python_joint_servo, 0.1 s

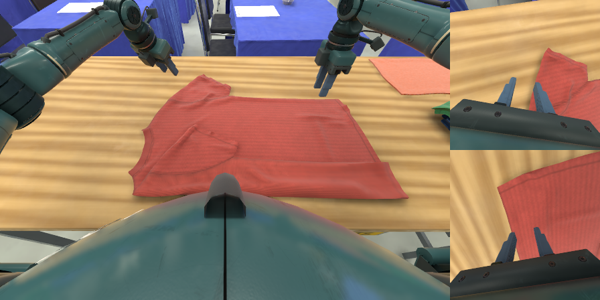R joints 94 34 -97 55 96 -92 110, 590 -299 872, -7 -1 -100, -100 -1 7, 37. L joints 81 27 -73 56 77 -69 0, 688 191 876, 40 -22 -89, -46 -89 1, 37. Torso joints 297. Base. Head 0 54. Camera 102 0 1215, 59 0 -81, 0 -100 0
right.servo_j([1.636, 0.592, -1.685, 0.962, 1.675, -1.612, 1.924])
right.gripper.move(0.037)
left.servo_j([1.415, 0.479, -1.272, 0.985, 1.346, -1.211, -0.006])
left.gripper.move(0.037)
torso.move(0.297)
base.move(0.000, 0.000, 0.000)
head.move(0.000, 0.943)

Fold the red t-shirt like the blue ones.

right.servo_j([1.634, 0.593, -1.684, 0.958, 1.676, -1.611, 1.919])
left.servo_j([1.416, 0.476, -1.274, 0.983, 1.345, -1.213, -0.004])
base.move(0.001, -0.006, 0.000)
head.move(0.002, 0.942)
